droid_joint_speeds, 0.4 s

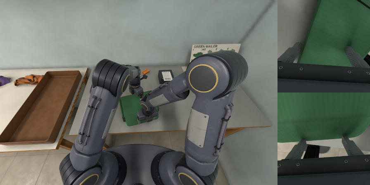R joints -39 38 -11 124 -22 30 34, 327 -51 66, 0 0 -100, 27 -96 0, 88. L joints -42 59 -35 82 21 59 -49, 491 11 87, -13 -9 -99, -82 -56 16, 110. Torso joints 535. Base. Head 0 52. Camera 47 0 721, 61 0 -79, 0 -100 0

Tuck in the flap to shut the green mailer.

[0.05, 0.28, -0.04, -0.07, -0.04, -0.22, 0.01, 0.20, 0.55, -0.26, 0.30, 0.12, 0.66, -0.02, -0.12, 0.00, 0.000, 0.000, 0.000, 0.000, 0.00, 0.00]
